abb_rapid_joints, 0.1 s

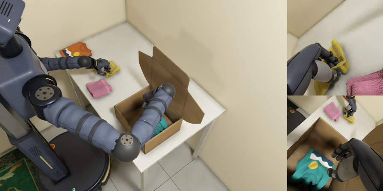R joints 84 69 -95 97 114 -69 -71, 466 -321 969, 1 -14 -99, -4 99 -14, 30, tips 15 24 124, 21 69 126, 4 70 125, -13 70 121, -28 72 109. L joints 4 23 -37 114 -13 -77 55, 461 150 805, 9 2 -100, -97 -21 -9, 7, tips 14 -35 124, 21 -57 126, 4 -58 125, -13 -51 121, -27 -53 109. Torso joints 747. Base. Camera 79 -804 1933, 34 48 -81, 81 -58 0
T_ROB_R: MoveAbsJ [83.8,68.7,-94.5,96.9,114.4,-68.6,-71.4], vmax, fine, tool0;
T_ROB_R: g_MoveTo 30.2;
T_ROB_R: Set_thumb [15.3,24.3,124.4];
T_ROB_R: Set_index [21.1,69.4,125.6];
T_ROB_R: Set_middle [4.3,69.5,125.4];
T_ROB_R: Set_ring [-12.6,69.8,121.3];
T_ROB_R: Set_little [-27.8,71.7,109.2];
T_ROB_L: MoveAbsJ [4.2,22.7,-36.7,113.9,-13.1,-77.4,54.7], vmax, fine, tool0;
T_ROB_L: g_MoveTo 7.4;
T_ROB_L: Set_thumb [14.0,-35.1,124.5];
T_ROB_L: Set_index [21.1,-57.3,126.0];
T_ROB_L: Set_middle [3.5,-57.5,124.9];
T_ROB_L: Set_ring [-12.8,-50.9,121.1];
T_ROB_L: Set_little [-27.4,-52.8,109.4];
Set_torso [746.8];
Set_base [0.0,0.0,0.0];

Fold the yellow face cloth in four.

T_ROB_R: MoveAbsJ [83.8,68.5,-94.5,96.7,114.5,-68.7,-71.4], vmax, fine, tool0;
T_ROB_R: Set_thumb [15.2,24.2,124.5];
T_ROB_R: Set_index [21.1,69.3,125.6];
T_ROB_R: Set_middle [4.3,70.1,125.3];
T_ROB_R: Set_ring [-12.6,69.9,121.3];
T_ROB_R: Set_little [-27.9,71.4,109.2];
T_ROB_L: MoveAbsJ [4.4,22.7,-36.7,113.3,-12.9,-77.1,54.6], vmax, fine, tool0;
T_ROB_L: g_MoveTo 0.0;
T_ROB_L: Set_thumb [16.3,-47.5,120.8];
T_ROB_L: Set_index [20.5,-49.0,123.3];
T_ROB_L: Set_middle [3.7,-55.8,124.1];
T_ROB_L: Set_ring [-12.7,-50.2,121.7];
T_ROB_L: Set_little [-27.1,-52.6,109.4];
